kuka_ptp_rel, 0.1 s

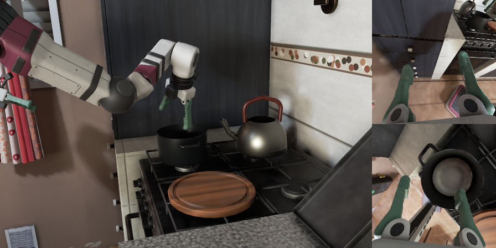R joints 38 35 78 56 -100 25, 552 -330 1039, 22 36 -90, -19 -89 -41, 100. L joints 9 43 66 -71 65 -64, 488 309 1025, 55 -71 -43, -61 -70 37, 100. Torso joints 886. Camera -336 -927 1326, 81 51 -28, 52 -85 -4

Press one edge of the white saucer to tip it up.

R: PTP_REL {A1 -0.69, A2 -0.03, A3 -0.78, A4 0.46, A5 1.36, A6 -0.91}
L: PTP_REL {A1 0.00, A2 -0.01, A3 0.05, A4 -0.05, A5 -0.02, A6 0.06}
